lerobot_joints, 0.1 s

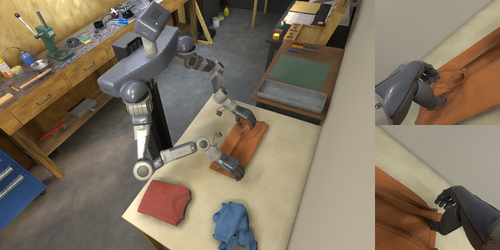R joints 55 44 -95 102 0 -60 58, 549 -149 829, 31 0 -95, 95 0 31, 45, tips 15 17 124, 21 77 125, 4 76 125, -13 75 122, -28 77 109. L joints 65 47 -110 115 -5 -66 66, 486 154 836, 31 1 -95, -95 -1 -31, 45, tips 15 -16 124, 21 -77 125, 4 -75 125, -13 -75 121, -27 -77 110. Torso joints 543. Base. Camera 724 -708 1859, -41 53 -75, 85 51 -10
{"right_j1.pos": 54.8, "right_j2.pos": 44.1, "right_j3.pos": -95.2, "right_j4.pos": 102.5, "right_j5.pos": -0.1, "right_j6.pos": -60.3, "right_j7.pos": 57.9, "right_grip.pos": 47, "right_thumb_x.pos": 15.3, "right_thumb_y.pos": 16.6, "right_thumb_z.pos": 124.2, "right_index_x.pos": 20.8, "right_index_y.pos": 76.7, "right_index_z.pos": 125.0, "right_middle_x.pos": 3.8, "right_middle_y.pos": 75.9, "right_middle_z.pos": 125.0, "right_ring_x.pos": -12.6, "right_ring_y.pos": 75.5, "right_ring_z.pos": 121.7, "right_little_x.pos": -27.9, "right_little_y.pos": 77.1, "right_little_z.pos": 109.1, "left_j1.pos": 65.1, "left_j2.pos": 47.4, "left_j3.pos": -109.9, "left_j4.pos": 115.2, "left_j5.pos": -5.1, "left_j6.pos": -65.9, "left_j7.pos": 66.5, "left_grip.pos": 46, "left_thumb_x.pos": 15.1, "left_thumb_y.pos": -16.4, "left_thumb_z.pos": 124.2, "left_index_x.pos": 21.2, "left_index_y.pos": -76.8, "left_index_z.pos": 124.9, "left_middle_x.pos": 4.2, "left_middle_y.pos": -75.2, "left_middle_z.pos": 125.2, "left_ring_x.pos": -12.6, "left_ring_y.pos": -74.7, "left_ring_z.pos": 121.3, "left_little_x.pos": -27.3, "left_little_y.pos": -76.6, "left_little_z.pos": 109.8, "t1.pos": 543.4, "forward.pos": 0.0, "left.pos": 0.0, "turn_left.pos": 0.0}

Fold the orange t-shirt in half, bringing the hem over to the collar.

{"right_j1.pos": 52.7, "right_j2.pos": 47.1, "right_j3.pos": -93.5, "right_j4.pos": 102.6, "right_j5.pos": 6.5, "right_j6.pos": -64.1, "right_j7.pos": 56.5, "right_grip.pos": 44, "right_thumb_x.pos": 15.6, "right_thumb_y.pos": 17.0, "right_thumb_z.pos": 124.3, "right_index_x.pos": 20.8, "right_index_y.pos": 75.1, "right_index_z.pos": 124.9, "right_middle_x.pos": 3.6, "right_middle_y.pos": 76.0, "right_middle_z.pos": 125.2, "right_ring_x.pos": -12.5, "right_ring_y.pos": 75.9, "right_ring_z.pos": 121.6, "right_little_x.pos": -28.1, "right_little_y.pos": 77.9, "right_little_z.pos": 108.8, "left_j1.pos": 62.6, "left_j2.pos": 49.3, "left_j3.pos": -106.2, "left_j4.pos": 115.3, "left_j5.pos": 2.7, "left_j6.pos": -68.7, "left_j7.pos": 63.4, "left_grip.pos": 44, "left_thumb_x.pos": 15.0, "left_thumb_y.pos": -18.2, "left_thumb_z.pos": 124.4, "left_index_x.pos": 21.3, "left_index_y.pos": -75.6, "left_index_z.pos": 125.3, "left_middle_x.pos": 4.7, "left_middle_y.pos": -76.0, "left_middle_z.pos": 124.8, "left_ring_x.pos": -12.7, "left_ring_y.pos": -76.1, "left_ring_z.pos": 121.2, "left_little_x.pos": -27.1, "left_little_y.pos": -77.5, "left_little_z.pos": 109.6, "t1.pos": 543.2, "forward.pos": 0.0, "left.pos": 0.0, "turn_left.pos": 0.0}
